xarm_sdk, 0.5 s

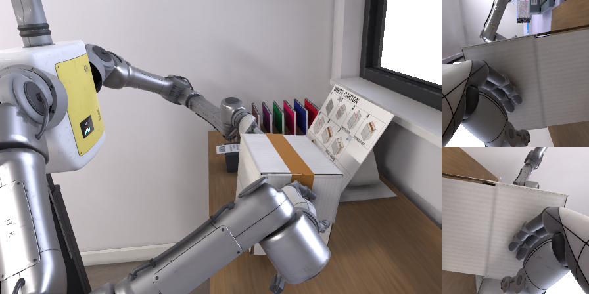R 622 -271 966, 71 48 -52, -40 88 27, 36, tips 14 22 134, 25 79 135, 7 72 134, -11 78 131. L 612 55 966, 73 -45 -51, 36 89 -28, 38, tips 14 -22 134, 24 -79 136, 6 -74 135, -11 -80 132. Base. Camera 429 -822 1365, 3 92 -38, 99 -7 -9
right.set_servo_cartesian([621.5, -271.2, 965.6, 152.0, 54.2, -179.0])
right.set_gripper_position(299)
right.move_thumb(13.9, 22.5, 134.4)
right.move_index(24.7, 78.5, 135.3)
right.move_middle(6.5, 71.8, 134.2)
right.move_ring(-11.1, 77.9, 131.3)
left.set_servo_cartesian([612.5, 54.7, 966.2, -151.7, 54.5, -178.1])
left.set_gripper_position(308)
left.move_thumb(13.9, -22.4, 134.1)
left.move_index(24.4, -78.7, 135.5)
left.move_middle(6.2, -73.6, 134.6)
left.move_ring(-11.1, -79.6, 131.6)
base.move(0.0, 0.0, 0.0)

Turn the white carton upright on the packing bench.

right.set_servo_cartesian([613.7, -255.7, 975.6, 152.6, 32.8, -178.6])
right.set_gripper_position(379)
right.move_thumb(13.7, 22.4, 134.4)
right.move_index(24.9, 78.1, 135.3)
right.move_middle(6.4, 91.9, 136.2)
right.move_ring(-11.2, 81.4, 132.0)
left.set_servo_cartesian([605.0, 62.1, 975.7, -152.7, 32.9, -178.4])
left.set_gripper_position(364)
left.move_thumb(13.8, -21.7, 134.2)
left.move_index(24.2, -78.0, 135.5)
left.move_middle(6.0, -88.0, 136.5)
left.move_ring(-11.1, -79.9, 131.4)
base.move(0.0, -0.1, 0.0)
